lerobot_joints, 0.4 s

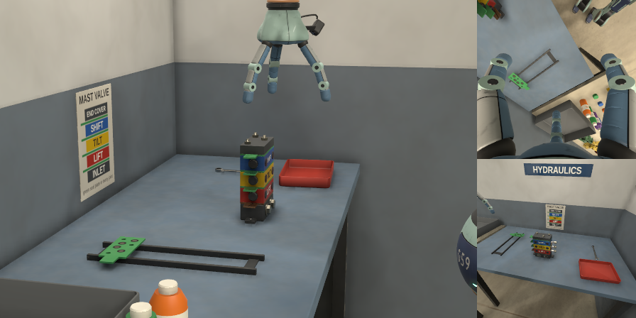R joints 22 5 103 3 65 -113, 392 -157 335, 0 0 -100, 0 100 0, 142, tips 0 -82 147, 71 41 147, -71 41 147. Torso joints 290. Base. Camera 700 1133 505, -17 -96 -22, -98 17 0
{"j1.pos": 22.4, "j2.pos": 5.1, "j3.pos": 103.3, "j4.pos": 2.9, "j5.pos": 65.3, "j6.pos": -113.5, "grip.pos": 100, "thumb_x.pos": 0.0, "thumb_y.pos": -81.8, "thumb_z.pos": 146.7, "index_x.pos": 70.7, "index_y.pos": 40.7, "index_z.pos": 146.7, "middle_x.pos": -70.7, "middle_y.pos": 40.7, "middle_z.pos": 146.8, "t1.pos": 290.4, "forward.pos": 0.0, "left.pos": 0.0, "turn_left.pos": 0.0}

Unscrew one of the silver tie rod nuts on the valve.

{"j1.pos": 22.5, "j2.pos": 4.5, "j3.pos": 102.9, "j4.pos": 3.2, "j5.pos": 65.5, "j6.pos": -113.7, "grip.pos": 100, "thumb_x.pos": 0.0, "thumb_y.pos": -81.8, "thumb_z.pos": 146.7, "index_x.pos": 70.7, "index_y.pos": 40.7, "index_z.pos": 146.7, "middle_x.pos": -70.7, "middle_y.pos": 40.7, "middle_z.pos": 146.8, "t1.pos": 279.5, "forward.pos": 0.0, "left.pos": 0.0, "turn_left.pos": 0.0}
